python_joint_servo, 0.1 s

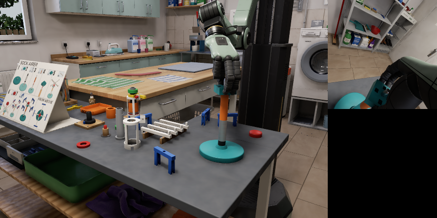R joints -14 30 81 22 -81 -36, 693 249 232, 1 0 -100, 61 79 1, 51, tips 20 20 149, 30 90 150, 8 90 150, -14 51 68. Torso joints 787. Base. Camera 1409 692 402, -67 -68 -28, -71 70 0
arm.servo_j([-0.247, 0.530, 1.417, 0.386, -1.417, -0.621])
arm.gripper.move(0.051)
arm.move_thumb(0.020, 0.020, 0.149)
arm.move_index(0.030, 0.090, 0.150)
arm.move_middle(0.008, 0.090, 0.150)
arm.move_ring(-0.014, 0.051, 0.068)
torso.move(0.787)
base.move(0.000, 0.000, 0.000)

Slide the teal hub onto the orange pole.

arm.servo_j([-0.248, 0.527, 1.418, 0.384, -1.414, -0.623])
arm.gripper.move(0.037)
arm.move_thumb(0.021, 0.020, 0.149)
arm.move_index(0.030, 0.090, 0.151)
arm.move_middle(0.008, 0.089, 0.150)
arm.move_ring(-0.014, 0.050, 0.068)
